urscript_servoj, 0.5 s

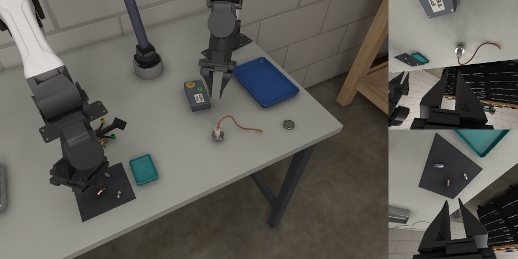R joints -4 -1 115 54 106 49, 345 -335 76, 17 -29 -94, 82 57 -2, 24. L joints 44 2 105 39 87 -1, 330 30 127, 37 -42 -83, 72 69 -3, 22. Camera 775 -338 691, -53 35 -78, 58 81 -3
servoj([-0.0724, -0.0138, 2.0054, 0.9458, 1.8472, 0.8614]) # right
rq_move(173) # right
servoj([0.7653, 0.0338, 1.8367, 0.6755, 1.5225, -0.0147]) # left
rq_move(180) # left

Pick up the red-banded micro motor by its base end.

servoj([-0.0369, -0.0469, 2.1432, 0.8644, 1.9877, 1.2002]) # right
servoj([0.9837, 0.0982, 1.9225, 0.2942, 1.5611, -0.1033]) # left
